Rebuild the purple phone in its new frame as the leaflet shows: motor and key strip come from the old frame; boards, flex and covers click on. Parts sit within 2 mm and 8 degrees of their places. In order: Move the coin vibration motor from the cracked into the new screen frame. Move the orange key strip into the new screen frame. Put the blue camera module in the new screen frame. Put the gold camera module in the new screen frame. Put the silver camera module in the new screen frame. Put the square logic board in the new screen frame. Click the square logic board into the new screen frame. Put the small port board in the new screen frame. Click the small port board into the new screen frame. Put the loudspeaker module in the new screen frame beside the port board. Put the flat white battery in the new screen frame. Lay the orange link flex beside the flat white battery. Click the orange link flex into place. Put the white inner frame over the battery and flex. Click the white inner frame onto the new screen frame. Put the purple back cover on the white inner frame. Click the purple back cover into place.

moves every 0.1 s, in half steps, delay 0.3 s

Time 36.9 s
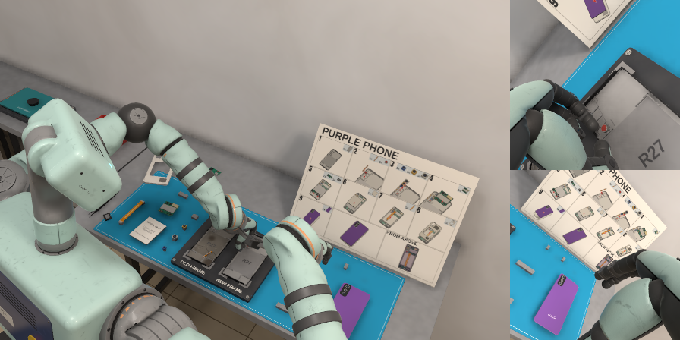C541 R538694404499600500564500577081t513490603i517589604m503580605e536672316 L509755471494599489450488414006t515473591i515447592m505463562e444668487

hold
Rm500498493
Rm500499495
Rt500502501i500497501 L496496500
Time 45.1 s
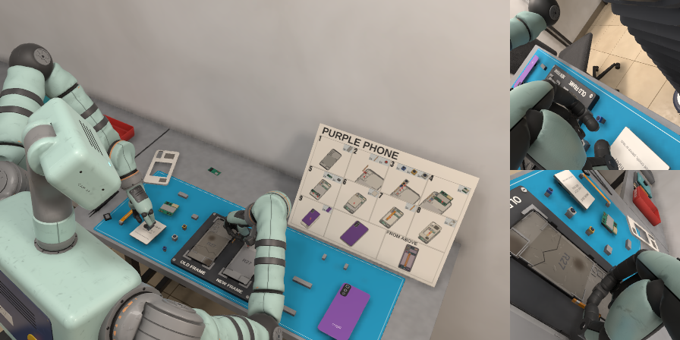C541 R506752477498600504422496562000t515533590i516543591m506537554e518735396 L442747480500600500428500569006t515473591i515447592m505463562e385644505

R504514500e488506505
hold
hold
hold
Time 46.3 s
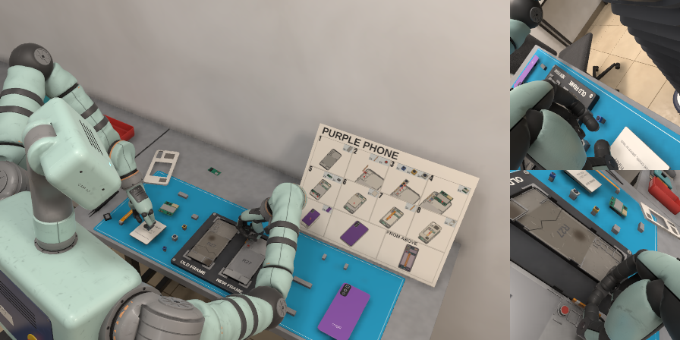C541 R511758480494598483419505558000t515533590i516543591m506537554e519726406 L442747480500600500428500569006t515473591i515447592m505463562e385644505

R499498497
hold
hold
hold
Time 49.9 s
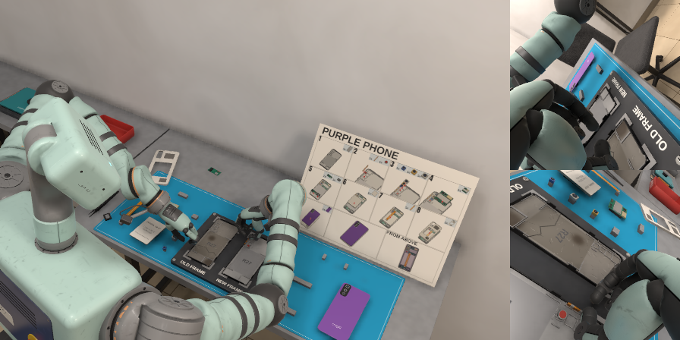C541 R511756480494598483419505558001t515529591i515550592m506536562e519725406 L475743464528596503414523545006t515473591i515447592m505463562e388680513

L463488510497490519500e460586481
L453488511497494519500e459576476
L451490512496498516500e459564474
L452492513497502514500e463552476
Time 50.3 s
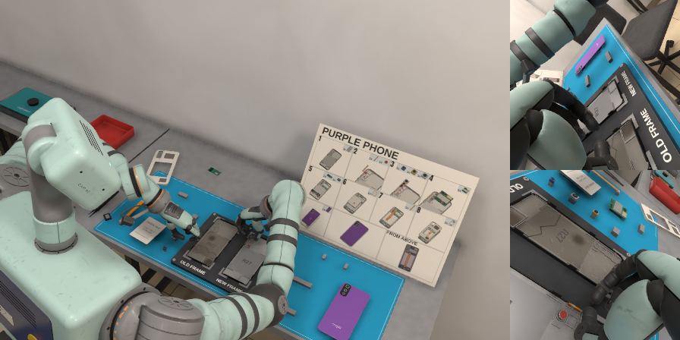C541 R511756480494598483419505558001t515529591i515550592m506536562e519726406 L471740464516599503406515532006t515473591i515447592m505463562e380701510

L458494512498504512500e469542477
L466494509499502511500e478530482
L475496505501502507500e484520487
L486498501e492512494
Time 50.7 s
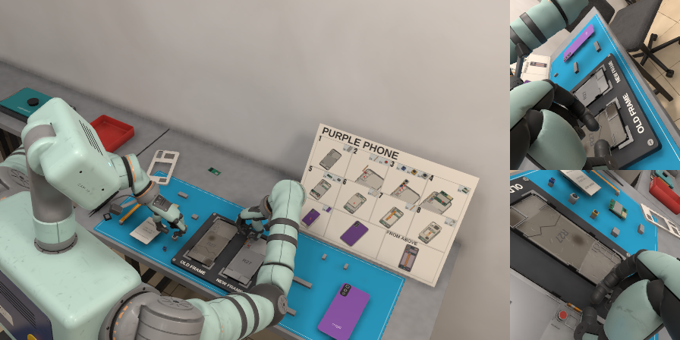C541 R511756479494598483419505558001t515529591i515550592m506536562e519726406 L460739467504600500405504531005t515473591i515447592m505463562e371712505

L496496500e498504499
hold
hold
hold
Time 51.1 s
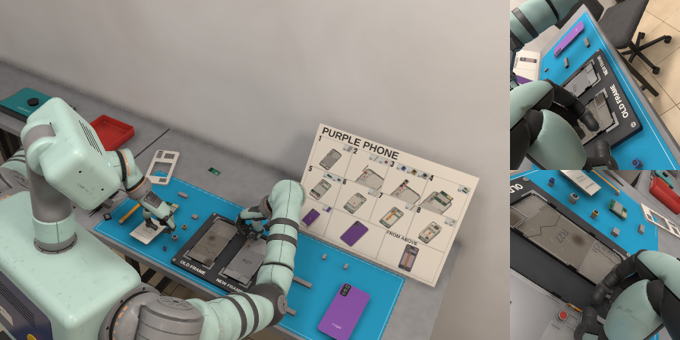C541 R511756480494598483419505558001t515529591i515550592m506536562e519726406 L455739469500600500405500532005t515473591i515447592m505463562e369715503

R505482491 L502514501t500502500i500498499
R516468483503500499500 L504534505
R534474466 L507550508
R552484448504498500500 L508556511500500500500
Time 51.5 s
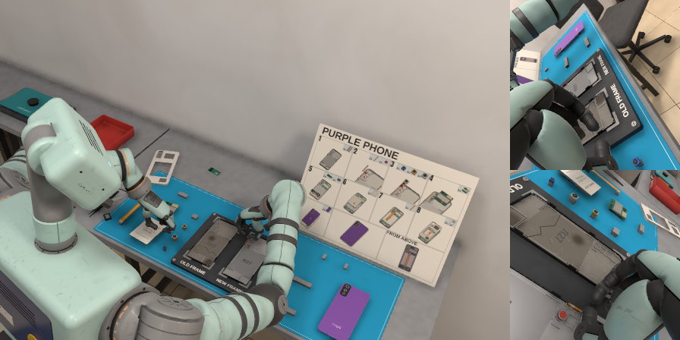C541 R511755479494598483419505558001t515529591i515550592m506536562e520725406 L455739469500600500405500532006t515473591i515447592m505463562e368716503

R565490437505498498500e531508451 L505550507
R572490432505498498500e531506446 L504536502
R574490428505496498500e534500445 L500518500
R573492430505496498500
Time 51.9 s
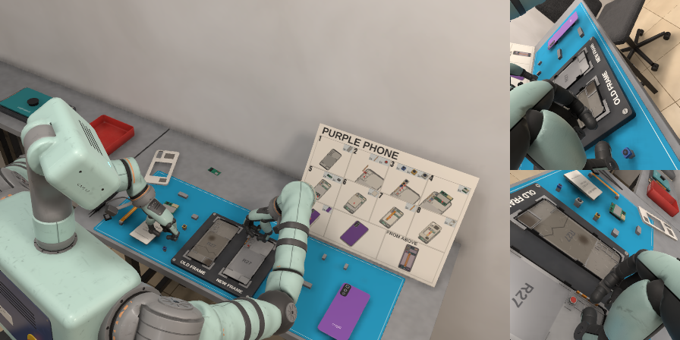C541 R520751471495599486419504558001t515529591i515550592m506536562e527726397 L457751471500600500405500532008t515475591i515446591m505463562e366723498

R573492430506496497500 L499498497
R573492430506498497500
R571490429505498498500
R571490431505496498500e520488458
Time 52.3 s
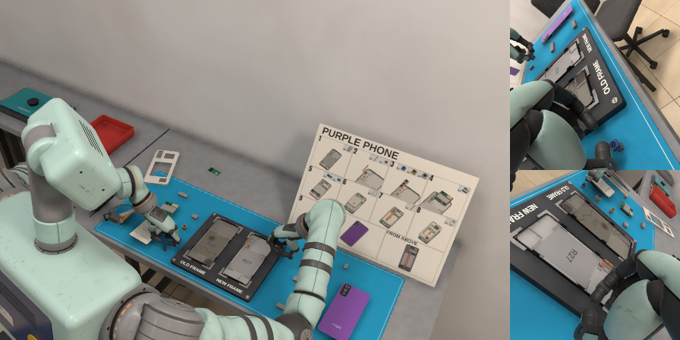C541 R536749457497600491417502556001t515529591i515550592m506536562e534726383 L457755472500600500405500532008t515475591i515446591m505463562e366725497

R572492432505496498500e517486464
R571492434505498498500e517482464
R565492437504498497500e517482468
R557492444504498497500e515482476
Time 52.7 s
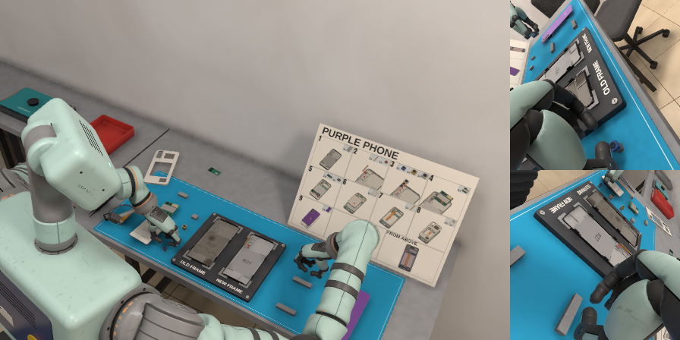C541 R552748441498600496416501555001t515529591i515550592m506536562e539723372 L457755471500600500405500532008t515475591i515446591m505463562e366725497

R544492455
R530494469501500498500
R516496483
hold
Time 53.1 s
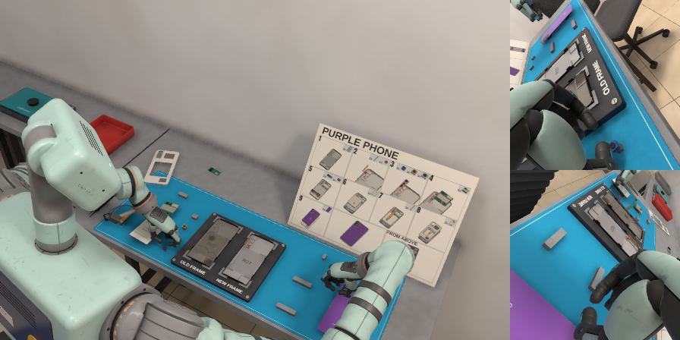C541 R567747429499600500416499553001t515529591i515550592m506536562e542719366 L457755471500600500405500532008t515475591i515446591m505463562e366725497

hold
hold
hold
hold
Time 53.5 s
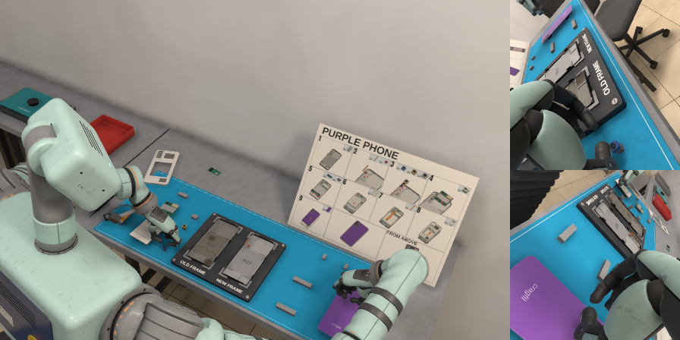C541 R570747426500600500415499553001t515529591i515550592m506536562e543719365 L457755471500600500405500532008t515475591i515446591m505463562e366725497

R496496500 L497498501
hold
L497496501
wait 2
L498508499
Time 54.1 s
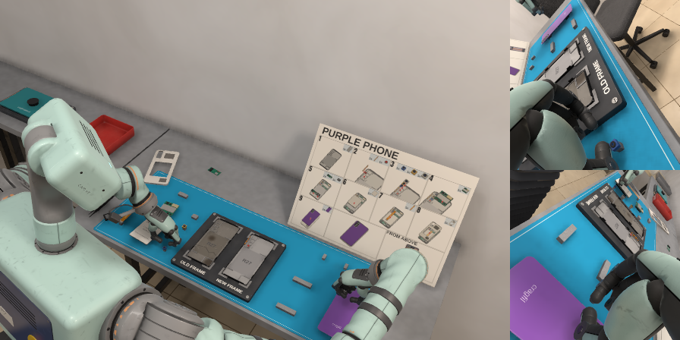C541 R570747426500600500416500553001t515529591i515550592m506536562e543719365 L457755472500600500405500532008t515475591i515446591m505463562e366724497

L496518498500502500500
L496520498
L498516499
L498508499e500512491
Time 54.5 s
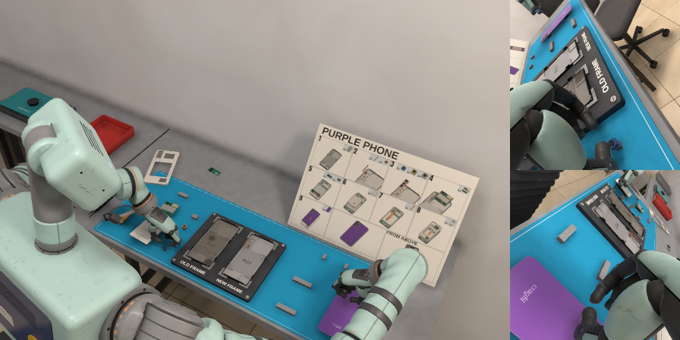C541 R570747426500600500416500553001t515529591i515550592m506536562e543719365 L457757472500600500406500533008t515475591i515446591m505463562e365725496

hold
hold
hold
Lt500495500i500504501
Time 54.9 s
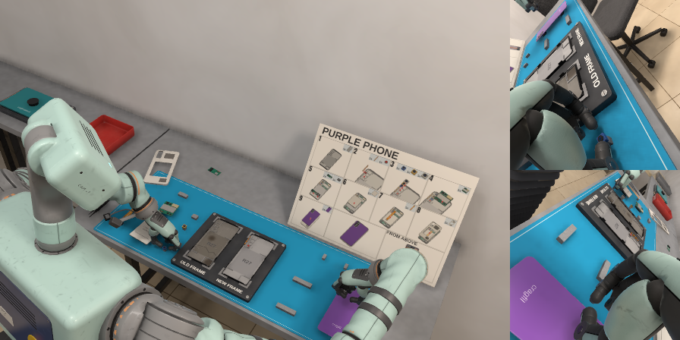C541 R570747426500600500416500553001t515529591i515550592m506536562e543719365 L457759472500600500406500533008t515475591i515446591m505463562e365727495

hold
Li500505500
Li501506500
Li501505500
Lt500498500i501505500
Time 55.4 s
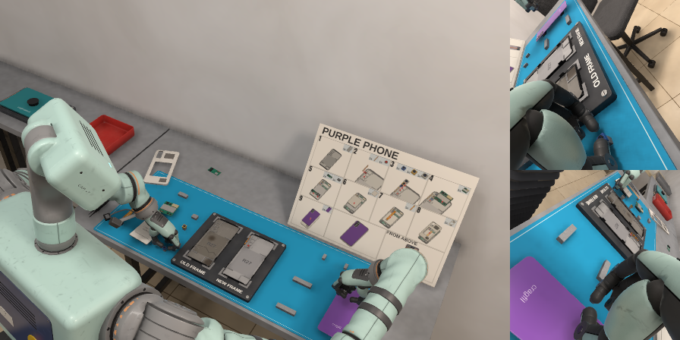C541 R570747426500600500416500553001t515529591i515550592m506536562e543719365 L457759472500600500406500533002t515471591i515449592m505463562e365727495

Lt500497500i500505499
Lt500500499i500502499
Lt500498498i500504497m500500498
Lt501497497i501504497m500500497
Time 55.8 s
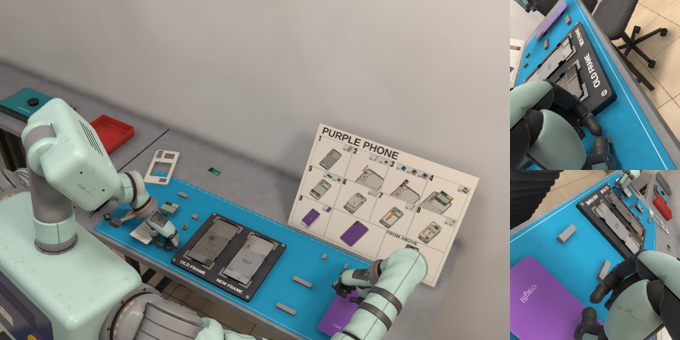C541 R570747426500600500416500553001t515529591i515550592m506536562e543719365 L457759472500600500406500533000t515470591i516454593m505463562e365727495

Lt501495498i501504498
Lm500500497
L498498499
Lm500500497
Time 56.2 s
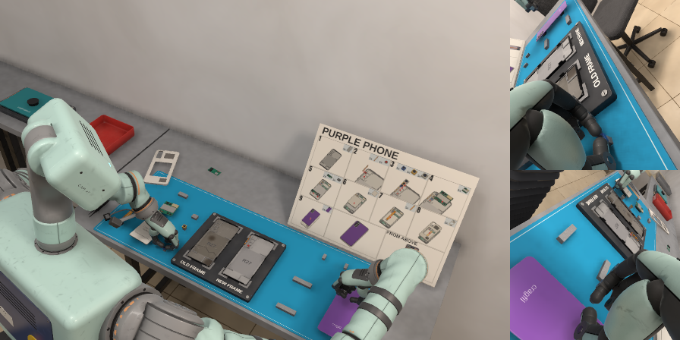C541 R570747426500600500416500553001t515529591i515550592m506536562e543719365 L457759472500600500406500533000t515471590i516454592m505463560e365727495

hold
L498492499
L498482499t500496498m500500498
L507470499
L521464500502500501500
